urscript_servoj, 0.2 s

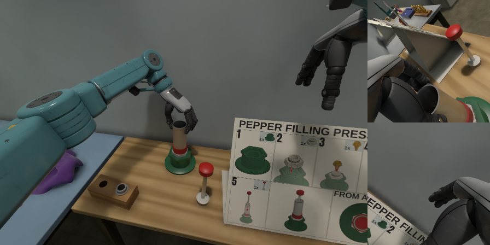R joints 113 31 -56 96 69 -111 55, 543 -162 372, 0 0 -100, 100 0 0, 96, tips 15 -12 123, 21 106 124, 4 106 125. L joints 102 17 -77 37 116 -91 -77, 625 136 174, 0 0 -100, 17 99 0, 41, tips 14 -19 124, 21 -74 125, 4 -74 126. Torso joints 226. Base. Camera 189 20 498, 81 19 -56, 23 -97 0
servoj([1.9676, 0.5497, -0.9817, 1.6842, 1.2094, -1.9294, 0.9546]) # right
rq_move(0) # right
set_thumb([0.015, -0.012, 0.123]) # right
set_index([0.021, 0.106, 0.124]) # right
set_middle([0.004, 0.106, 0.125]) # right
servoj([1.7837, 0.2966, -1.3428, 0.6471, 2.0289, -1.5879, -1.3498]) # left
rq_move(147) # left
set_thumb([0.014, -0.019, 0.124]) # left
set_index([0.021, -0.074, 0.125]) # left
set_middle([0.004, -0.074, 0.126]) # left
set_torso([0.226])
set_base([0.000, 0.000, 0.0000])

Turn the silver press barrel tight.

servoj([1.7823, 0.3044, -1.3423, 0.6644, 2.0263, -1.5782, -1.3321]) # left
rq_move(143) # left
set_thumb([0.014, -0.018, 0.124]) # left
set_index([0.021, -0.076, 0.125]) # left
set_middle([0.004, -0.076, 0.126]) # left
